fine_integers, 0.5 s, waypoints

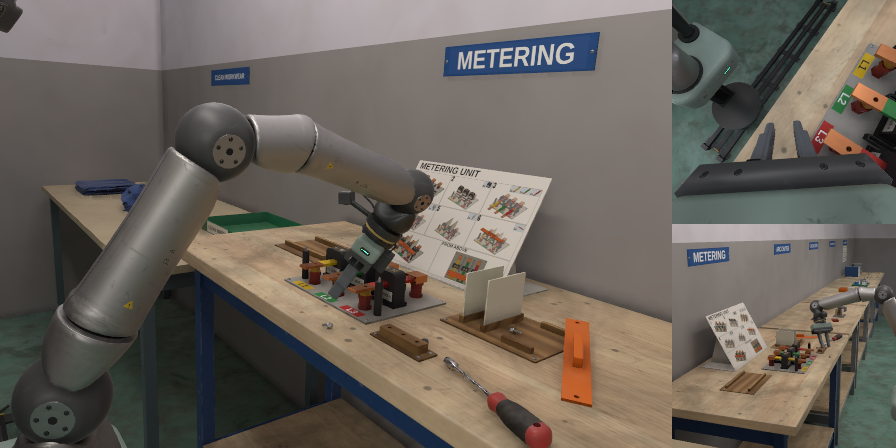R 502 35 72, -33 42 -84, 78 62 0, 26. Base. Camera -48 -696 385, 58 79 -21, 81 -58 4
50239,3543,7208,-11377,-23522,-3354,2632,0,0,0

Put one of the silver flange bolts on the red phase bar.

48891,979,5509,-11831,-21953,-4264,2632,2,3,0
